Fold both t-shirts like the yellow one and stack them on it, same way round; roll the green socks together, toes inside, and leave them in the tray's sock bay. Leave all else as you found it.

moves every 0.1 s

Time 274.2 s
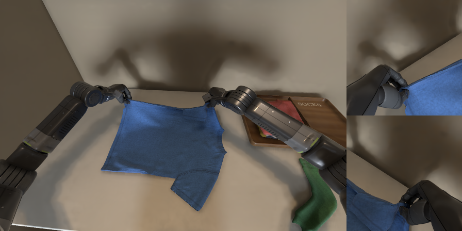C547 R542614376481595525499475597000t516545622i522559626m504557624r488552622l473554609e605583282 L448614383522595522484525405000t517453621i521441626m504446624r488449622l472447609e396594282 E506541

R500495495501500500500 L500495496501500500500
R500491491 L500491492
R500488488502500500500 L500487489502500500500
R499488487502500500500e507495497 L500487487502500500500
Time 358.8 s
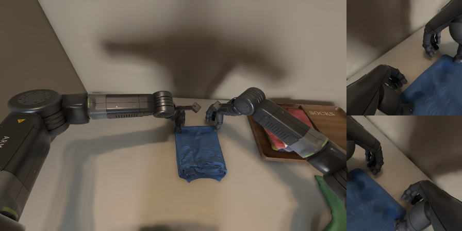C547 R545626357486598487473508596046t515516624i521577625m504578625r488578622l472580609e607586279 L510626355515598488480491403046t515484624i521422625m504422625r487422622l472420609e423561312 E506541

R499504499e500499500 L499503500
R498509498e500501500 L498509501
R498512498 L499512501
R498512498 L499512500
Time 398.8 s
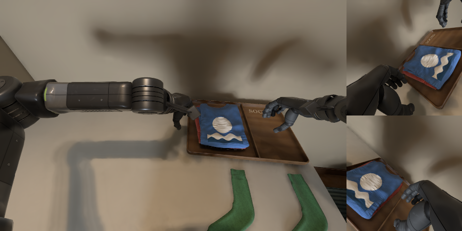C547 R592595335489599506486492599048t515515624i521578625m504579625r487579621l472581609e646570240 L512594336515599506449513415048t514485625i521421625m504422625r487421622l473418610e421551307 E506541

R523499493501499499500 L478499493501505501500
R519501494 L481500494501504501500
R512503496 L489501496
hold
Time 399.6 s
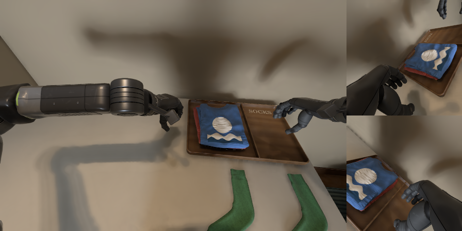C547 R599593333490599508485491598049t515515624i521579625m504579625r487580621l472581609e648566234 L504594334515599507445514418049t514485625i521421625m503421625r487421622l473418610e412551302 E506541

L502501499 B485500500
B470499500
B456499500
B446499500
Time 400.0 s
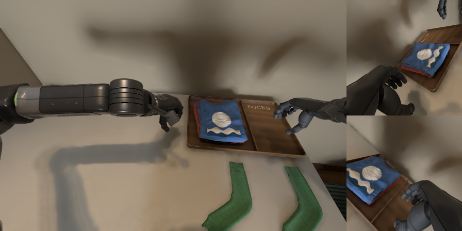C547 R599593332490599507485491598049t515515624i521579625m504579625r487580621l472581609e648565231 L504594332515599507445514418049t514485625i521421625m503421625r487421622l473418610e411550300 E506541

B441499500
B440499500
B445500500
B453500500
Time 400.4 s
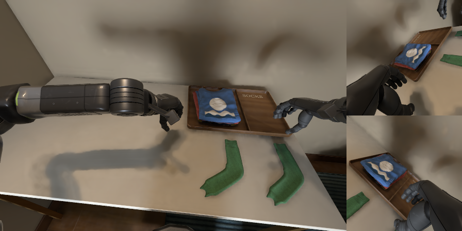C547 R599593334490599508485490598049t515515624i521579625m504579625r487580621l472581609e648566235 L504594334515599507445515418049t514485625i521421625m503421625r487421622l473418610e412551303 E506541

B465499500
B479499500
hold
hold
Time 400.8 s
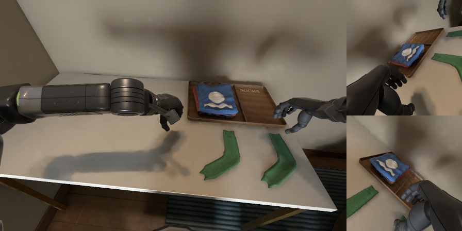C546 R599593334490599508485490598049t515515624i521579625m504579625r487580621l472581609e648566236 L504594335515599508445515418049t515485625i521421625m503421625r487421622l473418610e412551304 E506541

hold
hold
hold
hold
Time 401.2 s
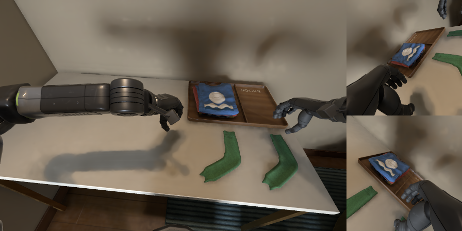C547 R599594333490599508485491598049t515515624i521579625m504579625r487580621l472581609e648566234 L504594334515599507445514418049t515485625i521421625m503421625r487421622l473418610e412551301 E506541

hold
hold
hold
hold
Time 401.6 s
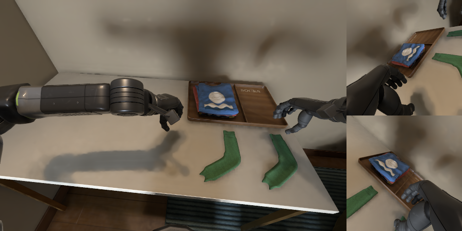C547 R599594333490599508485491598049t515515624i521579625m504579625r487580621l472581609e648566234 L504594334515599507445514418049t515485625i521421625m503421625r487421622l473418610e412551302 E506541

hold
R503501498500500500500 L502500498 E495501
E474508
E446517
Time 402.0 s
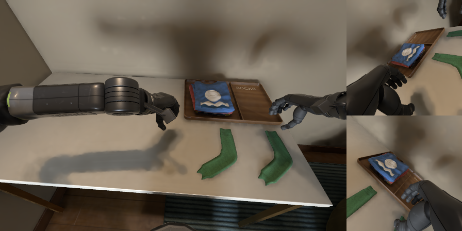C548 R594593339490599508480490598049t515515624i521579625m504579625r487580621l472581609e647565242 L498593334515599508449514415049t515485625i521421625m503421625r487421622l473418610e408550297 E503542

E422525
E418527
E436521
hold
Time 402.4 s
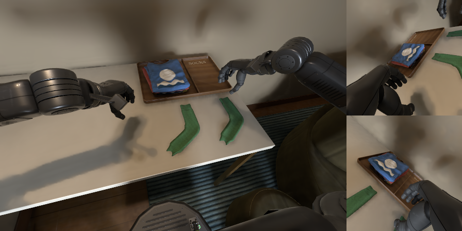C553 R556591363488599505451490587049t515515624i521579625m504579625r487580621l472581609e636563287 L466591329511599512478514404049t515485625i521421625m503421625r487421622l473418610e391549267 E485548

hold
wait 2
R502504499
hold
hold
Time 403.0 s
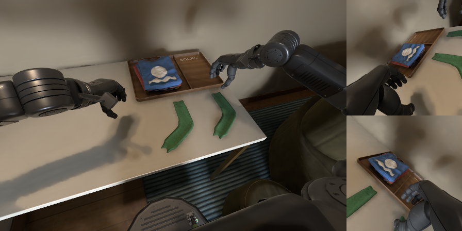C553 R551591365488599504449490585049t515515624i521579625m504579625r487580621l472581609e634563292 L463591328511599512481514403049t515485625i521421625m503421625r487421622l473418610e390549263 E483549

R503505501 L508502500
R505506503499500500500m500499500r500499501l500499500 L516503501500502501500i500501500m501501500l500501500
R507508505499501500500 L523504501500503501500
R508509507499501500500t500501500i500499500l500501500 L526504502499504501500t500499500m500501500r500501500l500499500
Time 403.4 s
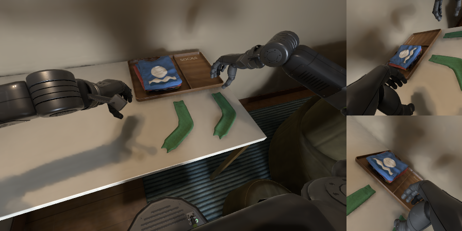C553 R553592366489599504450491586049t515515624i521579625m504578625r487579622l472581609e634564292 L469592328511599512479514403048t514485625i521422625m504421625r487421622l473419610e393549267 E483549

R508510507499502500500m500499500l500499500 L528505502499504501500l500501500
R508510508499502499500r500499500l500501500 L530505502499504501500m500501500l500499500
R508510508t501503500i500498500m500499500l500498500 L531506502500504501500i500501500r500501500l500502500
R509510509500501499500t500501500i500499500l500501500 L533506502500505501500l500499500e499501498
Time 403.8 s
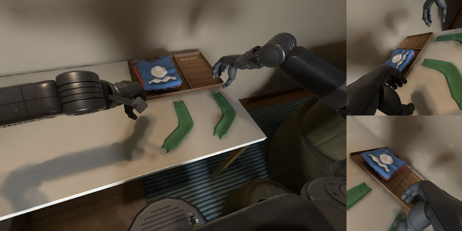C553 R555594369490599504452492587047t515516625i521577625m504578625r487578622l472581610e633565293 L478593328510599511474513404047t515484625i521422625m504422625r487422622l473419610e400550275 E483549

R509511509499502499500t500503500i500499500m500499500r500499500l500498500 L535507502499505502500t501497500i500501500m500501500r500501500l500502500
R508512509499502499500t500501500l500501500 L535507502499504502500t501492499i500503500m500502500r500502500l500502500
R508513509499502499500t500503500i500498500m500499500r500498500l500498500 L537508502499504501500t500497500i500501500m500501500
R508513509499502499500t500501500i500499500l500501500 L537509502500505501500t500501500r500501500l500499500
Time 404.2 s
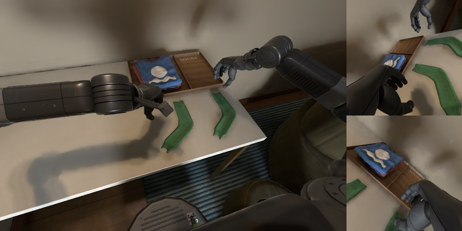C553 R558599374492600504455493589042t515519625i521576625m504577625r487577622l472580610e632566294 L494596329508599509467511406040t515479624i521424625m504424625r487423622l473421610e410550284 E483549

R508513509499502499500t500503500i500499500m500499500l500497500 L538509502500505501500i500501500m500501500r500501500l500501500
R508514509499502499500t500500499r500499500l500501500 L539510502500505501500t500501500i500501500l500499500e503504502
R507515510499502498500t500499500i500499500m500498500l500497500 L540510502500505501500l500502500
R507515510498502498500t500499500m500499500r500499500l500501500 L540510502500505501500r500501500l500499500
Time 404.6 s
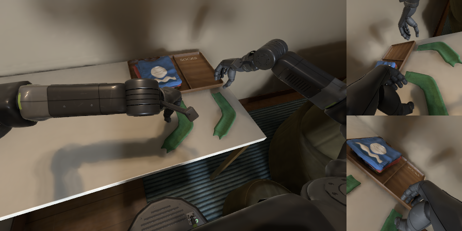C553 R561603378494600503458495591041t515519624i521575625m504575625r487576622l472579610e630569295 L509600329507599508460511409042t515481624i521425625m504425625r488424622l473421610e423552291 E483549

R507515510498502498500t500502500i500499500l500497500 L542511501500505501500t500497500i500501500m500501500l500503500
R506515509498502499500t501508499i500497500m500499500r500498500 L544511502500504501500t500493499i500504500m500502500r500502500
R506515509498502498500t500502500i500499500 L545511501500504501500t500498500i500501500m500501500e513504504
R506515510498503498500t500506499i500496499m500497499l500498500 L546511501500504501500t500501500l500499500e513503504
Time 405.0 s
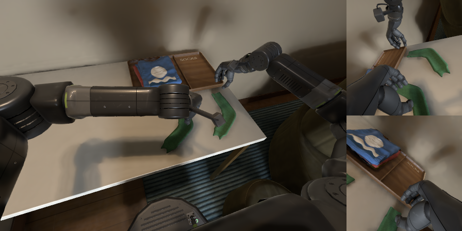C553 R563608382497600501461498592035t515523624i521573625m504574625r487574622l472577610e628571298 L526604329506600508454509412036t515477624i521427625m504426625r488426622l473423610e438555296 E483549

R506516511498503498500t499497501i499500500m500499500 L545511502501505501500i500499500m500501500l500501500e512511502
R505517510498503498500l500501500 L543513502501505501500t500501500r500501500l500499500e511521500
R504516509498502498500i500501501m500500501l501499500 L539513501500504501500t500497500i500502500l500502500e508519499
R503516507498501498500t500499500 L536515501500503501500t501492499i500504500m500501500e506512499
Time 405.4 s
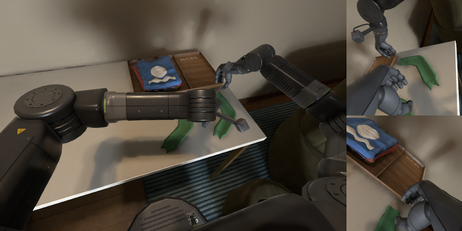C553 R564614385500600499465501594037t515521625i521573626m504573626r487574622l472576610e624574300 L542608329505600507449509415035t515478624i521427625m504427625r488427622l473424610e453561298 E483549

R503516505498501498500m500499500 L533515501501503500500t500498500i500501500e502512498
R502515504 L530516501501503500500t500503500e499519496
R501515502 L525517501500503500500e495520496
R501515501 L520517501500502500500e491515497
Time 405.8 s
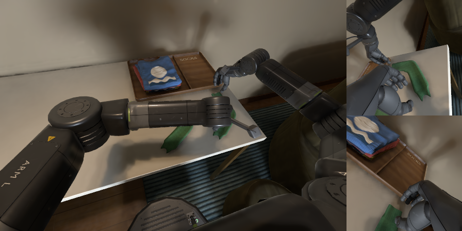C553 R565619387501600497466503594036t515521625i521573626m504572625r487574622l473575610e622576302 L552614329505600507445509417035t515478624i521428625m504428625r488427622l473425610e464568297 E483549

R502515501 L515519501500502500500e486515497
R501514501 L513521501e484522495
R500513501 L510524501500501500500e482523495
R500513500 L509525501500501500500e481523494
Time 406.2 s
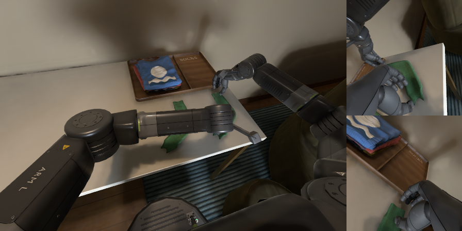C553 R565624387501600498466503594036t515521625i521573626m504572625r487574622l473575610e622578301 L556622329505600507444509418036t515479624i521428625m504428625r488427622l473425610e468575294 E483549

R501510500 L506520501e479518496
L504511501
hold
hold
R501508500 L503507503
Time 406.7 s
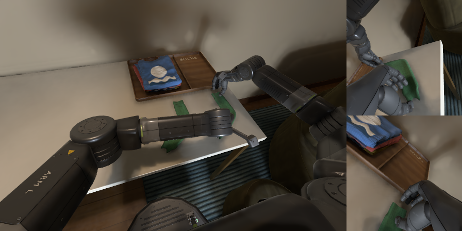C553 R565625387501600498466503594036t515521625i521573626m504572625r487574622l473575610e621578301 L557625329505600507443509418036t515479624i521428625m504428625r488427622l473425610e469579292 E483549

R502514500 L503513504e477513497
R502517500 L504516504e478518495
R502514501 L503515503e477516495
R502510501 L503510502e476510498
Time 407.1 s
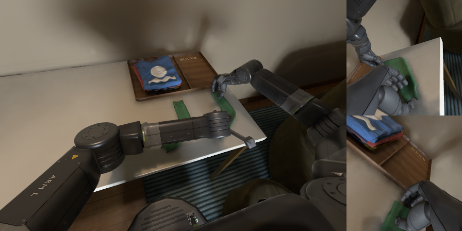C553 R565630387501600498466503594036t515521625i521573626m504572625r487574622l473575610e621580301 L557630330505600507443509418036t515479624i521428625m504428625r488427622l473425610e470584290 E483549

hold
hold
R502504499t500502500i500497500m500498500r500497500l500499500 L503505503t500498501i500502500m500502500r500502500l500501500
Rt501505499i500496499r500492500l500493500 L504505504t500498500m500501500r500506500l500506500
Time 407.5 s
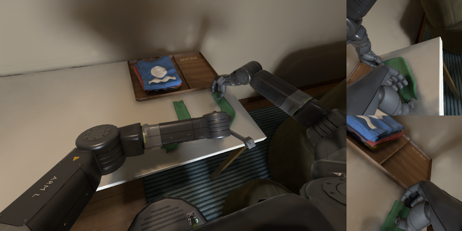C553 R565631387501600498466502594036t515522624i521573626m504572625r487573622l473575610e621580301 L558630330505600507443509418036t515479624i521428625m504428625r488427622l473425610e471585290 E483549

R502504498t501511498i500493498m500497499 Lt501491498i500505499m500502499r500506500l500507500
R502503498t501513497i500492498m500497499r500495499l500494500 L504505504t501486497i500506499m500503499r500505500
R502503498t501516496i500491498m500495498 L504505504t501483496i500508498m500505499
Rt501514496i500492499m500495499r500498500 L504503504t501490498r500502500l500502500
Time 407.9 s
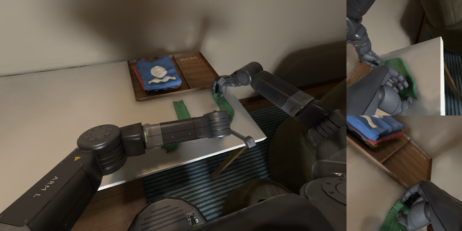C553 R566631386501600498466503594015t516535622i521563624m504568624r487565621l473567610e621580300 L558631331505600507443509418018t516467622i521435624m504432624r488434622l473432610e471585290 E483549

R501502498m500496499r500498500l500498500 L504502503t501491498i499506499m500504500r500502500l500503500
R501501498t500506499i499496500m500496500r500496500l500497500 L504502503t501492498i499505499m500504499r500503500l500504500
R501501498t500504499i499496499m500496500r500496500l500496500 Li500505499m500504499r500503500
R501502498t500504499i500495499m500496500r500496500l500496500 L504502503t500495499i500504499m500504499r500504500l500503500
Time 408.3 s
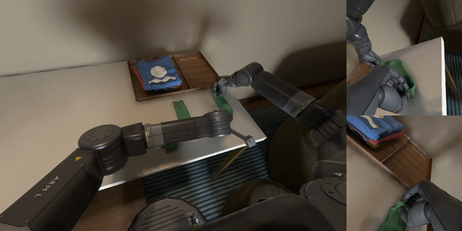C553 R566631385501600498466503594001t516544620i520558623m504562624r487562621l473564610e622580300 L559631332505600507443509418003t517457619i520441623m504437623r488437622l473435610e472585290 E483549

Rt500505499i500495499m500497500r500497500l500496500 Li500504500m500503500l500503500e475494506
Ri500494499m500497500r500497500 Lt500496499m500503500r500503500e474487510
Rt501506498r500497500l500498500 Lt500495499i500505499m500503500r500503500l500503500e473484511
Rt501507498i500493498m500497500r500497500l500497500 Lt500494498i500506498m500503500r500503500l500503500
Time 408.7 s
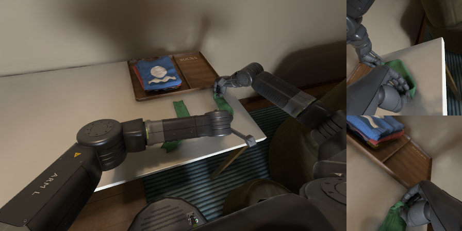C553 R566631385501600498466503594000t516544620i521558624m504559624r487558622l473560610e622580299 L559631332505600508443509418000t517457620i521442624m504441623r488441622l473439610e472580292 E483549

R502502499i500492498 L503503503
R502502498t501508497m500497499r500498500 Lt500493498i500507498m500502500r500502500l500502500
R502503497t501508497i499491497r500498500l500498500 L504503503m500502500r500502500
R502503498t501509497i499491497m500497500r500498500 Li500508498m500502500l500502500
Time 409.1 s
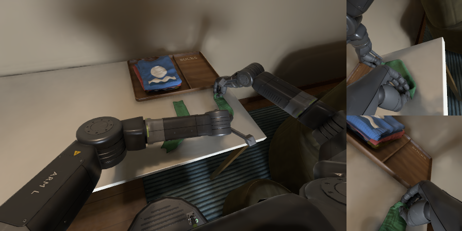C553 R566631384501600498466503594000t516545621i521557625m504556623r487555622l473557610e623579299 L559631333505600507443509418000t517456621i521442624m504443623r488444622l473442610e472579292 E483549

R502503498m500498500 L503502502t500492497m500502500r500502500
Ri499490497r500499500l500499500 Li499509498m500502500l500502500
Rt501510496m500497499r500498500l500498500 Lt501491496i499509497m500503499r500502500
Ri499489496 Ll500502500
Lt501490496i499509497m500503499r500502500
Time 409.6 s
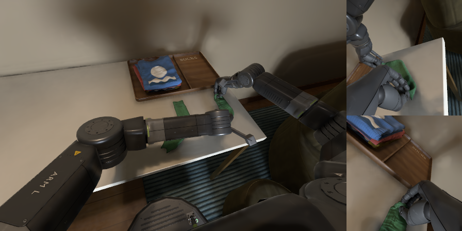C553 R566631384501600498466503594000t516545621i520557625m504555624r487552622l472554610e623579299 L559631333505600507443509418000t516456621i521443625m504445624r488446622l472444610e473579292 E483549

Rt501511496i500489496
hold
Rl500499500 Lt501489496i500510497l500501500
Rm501497499r500499500
Rt501511495i499488496 Lm500503499r500501500
Lt501488496i499510496l500501500
Lm500504499
Rt501512495m500496499 L503504501i499511496r500501500
Lt501488495l500501500
Rr500499500l500499500 Lr500501500
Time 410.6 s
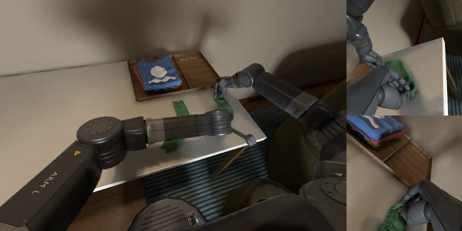C553 R566631384501600498466503594000t516545622i521557626m504554625r487551622l472553610e623579299 L559630333505600508443509418000t516456622i522443626m504446625r488449622l472447610e473579292 E483549

R501503500 Li499512496
hold
Ll500501500
Lm501505498r500501500
R501502500 L502503501t501487494e474505502
R500499499 L502500500e473507501
R499496499 L501497500e472507501
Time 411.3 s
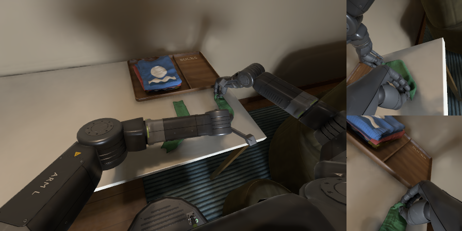C553 R566630384501600497466503594000t516545622i521557626m504554625r487550622l472552610e623579298 L559630332505600507443509418000t516456622i522444626m505446625r488450622l472448610e472581291 E483549

R499492500 L500494500e472506502
R499492500 L499492500e471504502
R499493499 L500493500
R499495500 L501495501
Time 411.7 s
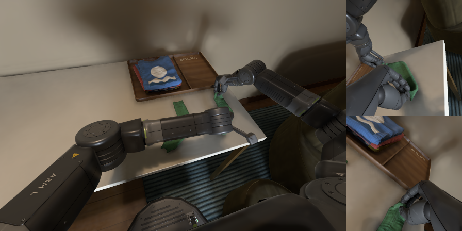C553 R565627383501600498466503594000t516545622i521557626m504554625r487550622l472552610e624578299 L558627332505600507443509418000t516456622i522444626m505446625r488450622l472448610e471582291 E483549

L502499501
hold
R501502500
hold
hold
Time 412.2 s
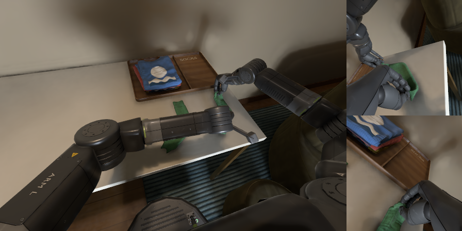C553 R565626383501600498466503594000t516545622i521557626m504554625r487550622l472552610e624578299 L558626332505600507443509418000t516456622i522444626m505446625r488450622l472448610e471581291 E483549

R499498499 L500498500
R497494498 L497493499500501500500
R495489498 L495490499
R493488497499501500500 L494490499
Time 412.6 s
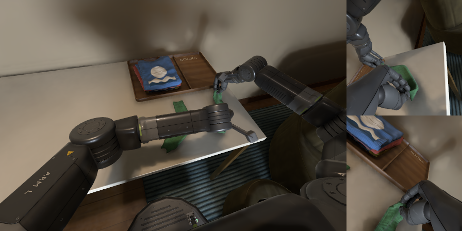C553 R563622383501600498466503594000t516545622i521557626m504554625r487550622l472552610e624577299 L556622331505600508443509419000t516456622i522444626m505446625r488450622l472448610e469580292 E483549

R493489497 L492490498
R491490496 L491490497500501501500
R490492496500500501500 L490491497
R488494495 L489493497500501500500
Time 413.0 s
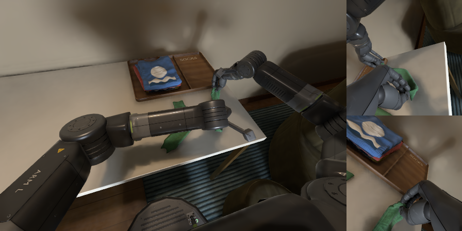C553 R560618381501600497467503595000t516545622i521557626m504554625r487550622l472552610e623576300 L552618330505600508442509419000t516456622i522444626m505446625r488450622l472448610e464579293 E483549

R487496495 L486496496
R485496495499500500500 L484497495499501500500
R482497494499501500500 L482497495
R481498493 L481497495
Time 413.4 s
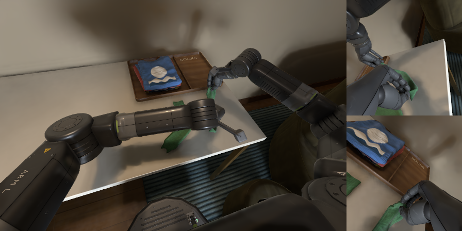C553 R553615379501600497469503595000t516545622i521557626m504554625r487550622l472552610e621577302 L544616327505600507441509420000t516456622i522444626m505446625r488450622l472448610e457579294 E483549

R479499492 L480498495e452498497
R480499492 L480499494
R479499492 L479500494500501501500
R479500492500500500500 L478500493
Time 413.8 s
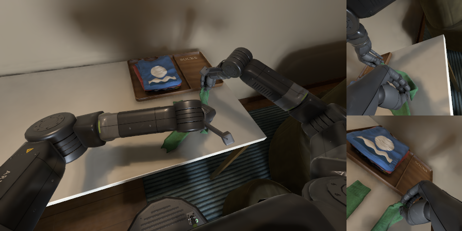C553 R544613376501600497469503595000t516545622i521557626m504554625r487550622l472552610e618579305 L535614324505600508441509420000t516456622i522444626m505446625r488450622l472448610e448578293 E483549

R479502492500501500500 L478501494
R479503493e473506520 L479502494
R479505493 L480503494500501500500
R479506493 L480505493
